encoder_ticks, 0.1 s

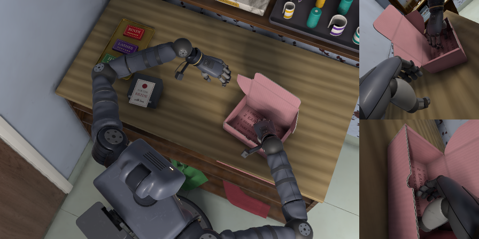R joints 67 32 -83 94 61 -47 -3, 571 -33 18, 19 -6 -98, 43 90 3, 44, tips 15 20 124, 21 78 125, 4 80 125, -12 81 121, -28 83 110. L joints 59 58 -53 96 98 -60 -37, 565 230 139, 15 -13 -98, -44 88 -18, 48, tips 15 -15 124, 21 -79 126, 4 -79 125, -12 -79 122, -28 -81 109. Torso joints 621. Base. Camera -53 -334 1749, 23 31 -92, 74 -67 -4
2815,2413,1108,3113,2746,1510,2011,44,15,20,124,21,78,125,4,80,125,-12,81,121,-28,83,110,2720,2706,1445,3141,3168,1370,1624,48,15,-15,124,21,-79,126,4,-79,125,-12,-79,122,-28,-81,109,621,0,0,2048

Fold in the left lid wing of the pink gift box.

2797,2412,1097,3091,2747,1526,1994,58,17,6,125,21,79,126,4,80,125,-12,81,121,-27,83,110,2738,2644,1457,3011,3192,1359,1602,52,15,-13,124,21,-79,126,4,-80,125,-12,-80,122,-28,-82,109,620,0,0,2048
